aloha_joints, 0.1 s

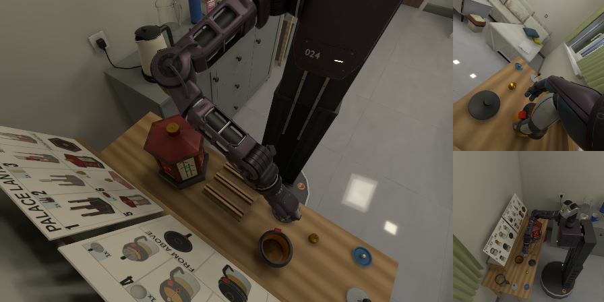R joints 70 29 -104 101 70 -33 -4, 412 49 149, 1 2 -100, 14 99 2, 49, tips 12 9 105, 20 70 106, 6 70 106, -8 34 55, -18 33 50. Torso joints 832. Base. Camera 647 -4 732, -48 -24 -84, -45 89 1
[1.229, 0.498, -1.824, 1.771, 1.216, -0.574, -0.078, 0.61, 0.012, 0.009, 0.105, 0.020, 0.070, 0.106, 0.006, 0.070, 0.106, -0.008, 0.034, 0.055, -0.018, 0.033, 0.050, 0.832, 0.000, 0.000, 0.000]

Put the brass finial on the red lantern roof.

[1.161, 0.340, -1.818, 1.636, 1.149, -0.578, -0.037, 0.61, 0.012, 0.009, 0.105, 0.020, 0.071, 0.106, 0.006, 0.070, 0.106, -0.009, 0.034, 0.055, -0.018, 0.033, 0.050, 0.832, 0.000, 0.000, 0.000]
